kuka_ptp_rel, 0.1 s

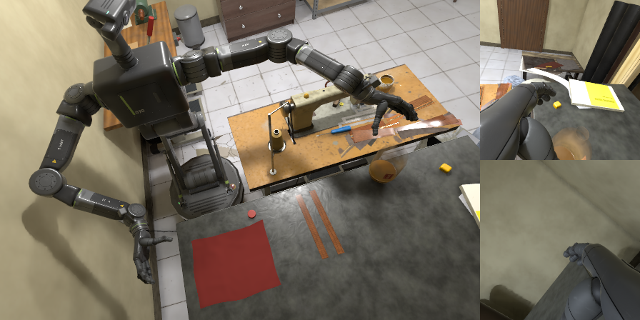R joints 81 30 -120 88 -41 -59 -133, 625 -63 165, 59 81 7, 81 -59 3, 96, tips 15 -22 117, 21 115 118, 4 116 120, -13 117 116, -28 114 96. L joints 107 88 -103 66 55 -43 103, 461 804 275, 76 6 -65, 7 -100 0, 96, tips 15 23 117, 21 -117 117, 4 -117 119, -12 -117 115, -28 -114 95. Torso joints 349. Camera 862 275 1039, -51 1 -86, 25 96 -14

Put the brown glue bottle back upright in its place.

L: PTP_REL {A1 0.07, A2 0.04, A3 0.15, A4 0.01, A5 0.05, A6 -0.15, A7 -0.20}
